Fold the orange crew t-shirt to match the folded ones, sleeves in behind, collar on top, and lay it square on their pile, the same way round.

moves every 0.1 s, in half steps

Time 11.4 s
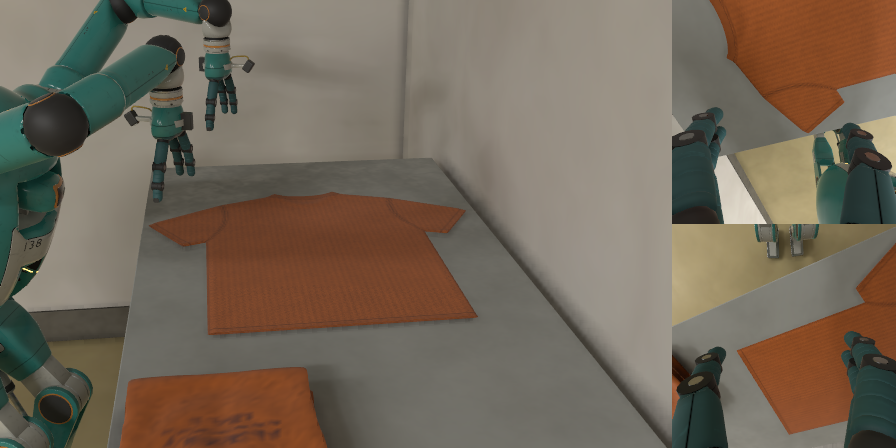C523 R422640627501600500518500598126t500425646i512574647m488574647e394594560 L430635725500600500482500402126t500575645i512426647m488426647e369579768

hold
B499498502
B497493509
B495486518
B493480526
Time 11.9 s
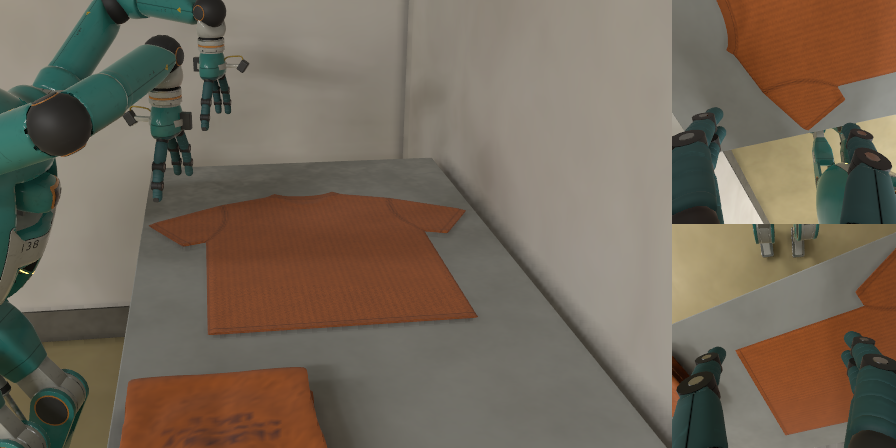C523 R421640628501600500514500599126t500425646i512574647m488574647e395594559 L426635726500600500486500401126t500575645i512426647m488426647e365579767

B490474533
B489470539
B488467543
B488465544
B488465544
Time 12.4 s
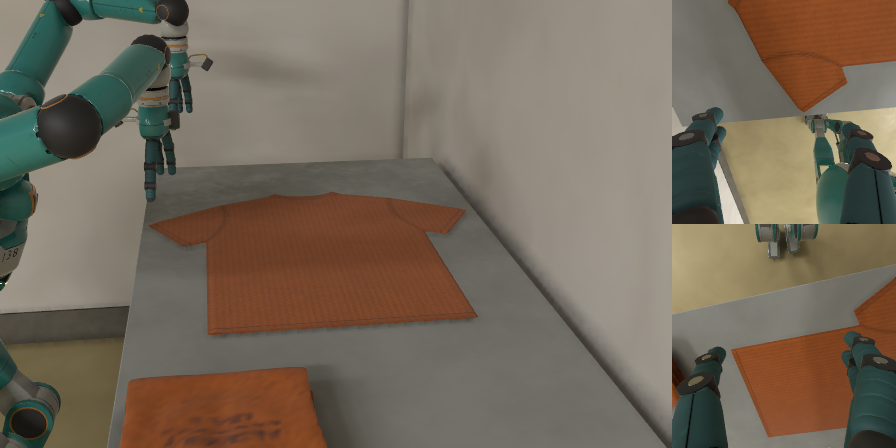C523 R415640628501600500499500600126t500425646i512574647m488574647e400594556 L405635726500600500501500400126t500575645i512426647m488426647e339579758

B488468542
B489471538
B491475532
B493480525
B495487517
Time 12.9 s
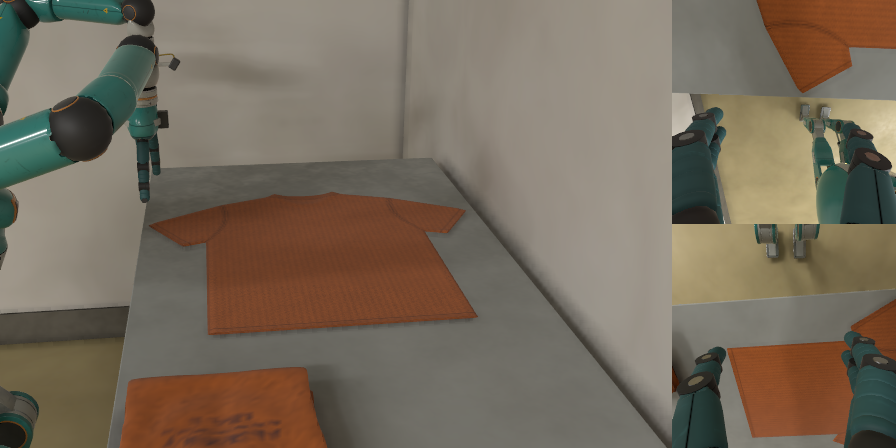C523 R410640627501600500486500599126t500425646i512574647m488574647e404594554 L388635723500600500514500401126t500575645i512426647m488426647e318579746

B498494509
hold
hold
hold
hold
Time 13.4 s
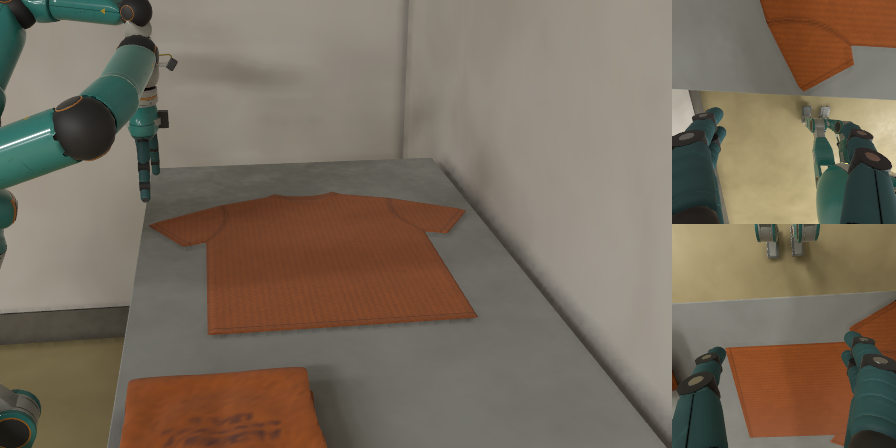C523 R410640628501600500485500599126t500425646i512574647m488574647e405594555 L387635723500600500514500401126t500575645i512426647m488426647e316579744

hold
hold
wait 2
L498500502500498500500
L499502506500492498500
L497504510498488498500
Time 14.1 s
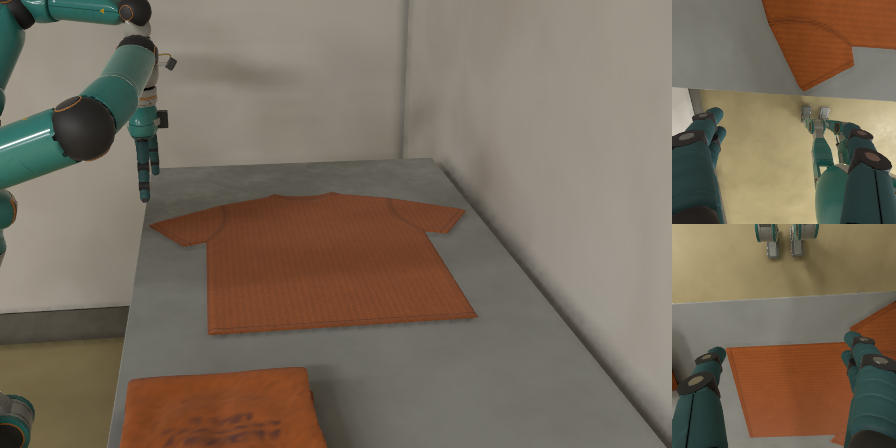C523 R410640628501600500485500599126t500425646i512574647m488574647e405594554 L387635724500600500517500401126t500575645i512426647m488426647e315580745

L495504514498484498500e490506505
L496504518498480498500e486506505
L496506518498478498500e487510509
L494510521498474498500e485516513
L494514523496470496500e483518516
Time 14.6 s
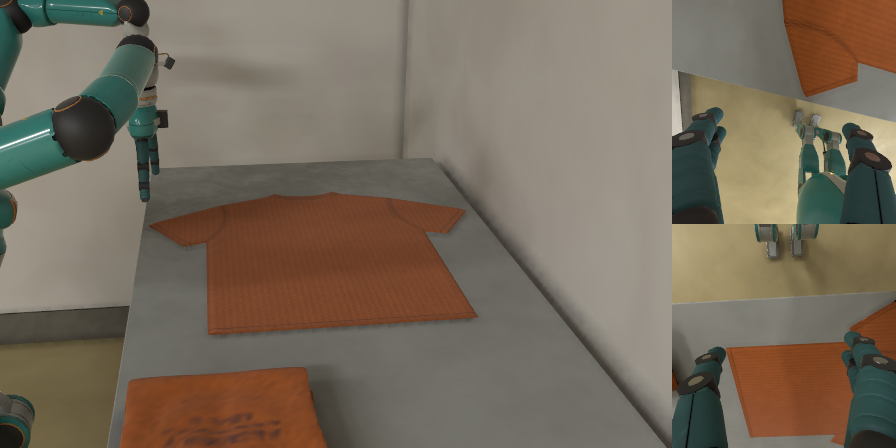C523 R410640628501600500485500599126t500425646i512574647m488574647e405594554 L386637729502600498536497407126t500575645i512426647m488426647e312583747

L494518523494468497500e485524517
L496520518494466499500e487524517
L497524516494464501500e491528517
L499526514492464501500e493530517
L501530510490464501500e496534518
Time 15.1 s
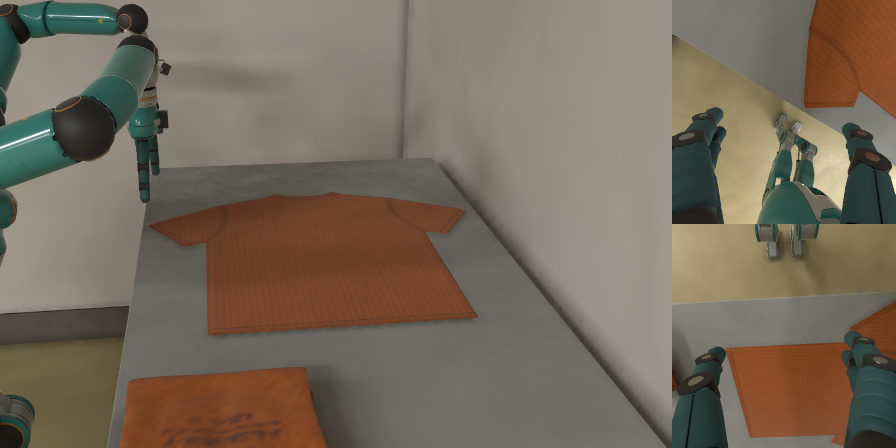C523 R410640628501600500485500599126t500425646i512574647m488574647e405595554 L385643733505600492564491424126t500575645i512426647m488426647e309590752

L504532504490462501500e502534518
L508534497492464503500e508534517
L511536491492464505500e513534515
L513536485492466505500e519534514
L514534481493468507500
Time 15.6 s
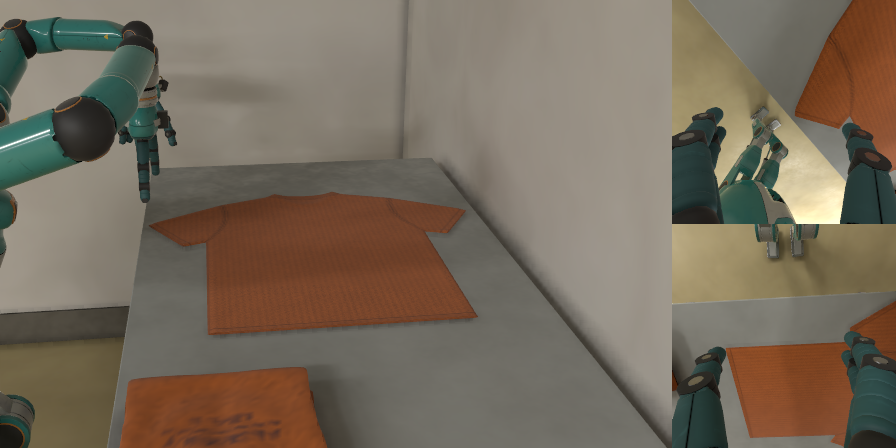C523 R410640628501600500485500599126t500425646i512574647m488574647e405595554 L387652732506599486586488451126t500575645i512426647m488426647e311600757

L518530474493470507500
L517534470495470508500
L519528468499472508500e534516503
L521524466501474508500e536508501
L521522462501474508500e540506499
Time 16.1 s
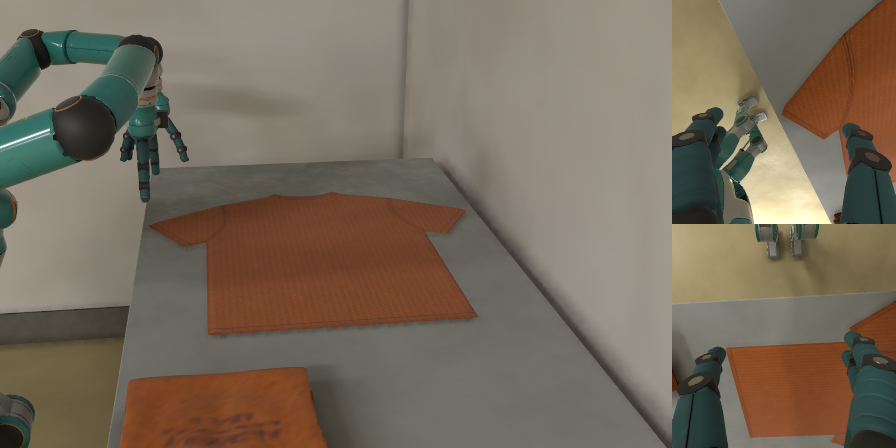C523 R410640628501600500485500599126t500425646i512574647m488574647e405594554 L392659724503599484597493476126t500575645i512426647m488426647e320605758

L519520464503476508500e538504497
L515516469505478506500e534500495
L513512469506480503500e532496493
L512508473506480503500e531492491
L512506477506482503500e531488489
